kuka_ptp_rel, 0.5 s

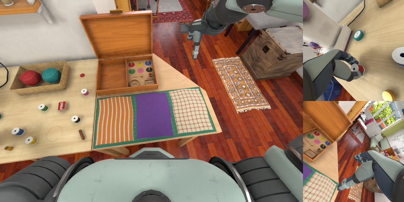R joints 151 31 58 111 65 -12 -12, 489 -144 1067, 0 0 -100, 100 0 0, 81, tips 13 -10 103, 18 89 104, 3 90 105, -11 90 102. L joints 122 124 72 81 58 29 -84, 206 738 783, -1 1 -100, -47 -88 0, 21, tips 13 -20 105, 20 -52 105, 5 -57 105, -8 -34 50. Torso joints 648. Base. Head 0 62. Camera 116 2 1362, 47 0 -88, 0 -100 0

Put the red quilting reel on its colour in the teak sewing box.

R: PTP_REL {A1 -0.04, A2 -0.06, A3 0.00, A4 -0.08, A5 -0.01, A6 -0.01, A7 -0.02}
L: PTP_REL {A1 -1.80, A2 -4.52, A3 8.38, A4 7.88, A5 12.98, A6 1.58, A7 9.73}
L: GRIP(6.4)
L: SET_thumb({thumb_x 0.1, thumb_y -2.4, thumb_z -0.9})
L: SET_index({index_x -0.4, index_y 1.3, index_z 0.1})
L: SET_middle({middle_x 0.3, middle_y 1.4, middle_z -0.8})
L: SET_ring({ring_x 0.0, ring_y -1.0, ring_z -1.8})
